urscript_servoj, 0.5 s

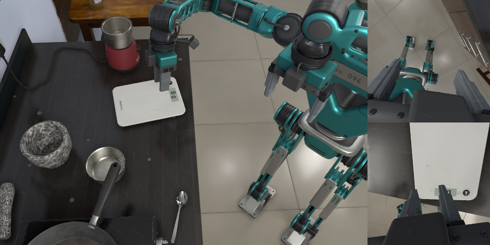R joints 43 88 -24 109 -86 101 -135, 373 -439 124, 15 3 -99, -40 -91 -9, 34. L joints 139 0 -97 75 -41 97 -105, 340 -68 305, 0 0 -100, 0 -100 0, 94. Torso joints 175. Camera 819 71 842, -43 -41 -81, -68 73 -1
servoj([0.7578, 1.5300, -0.4106, 1.9084, -1.5064, 1.7591, -2.3496]) # right
rq_move(162) # right
servoj([2.4327, 0.0086, -1.6963, 1.3104, -0.7107, 1.6930, -1.8412]) # left
rq_move(0) # left
set_torso([0.175])

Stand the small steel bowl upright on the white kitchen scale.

servoj([1.0494, 1.0732, -0.5801, 1.5542, -1.9209, 1.8229, -2.1659]) # right
servoj([2.4322, 0.0088, -1.6964, 1.3097, -0.7103, 1.6939, -1.8415]) # left
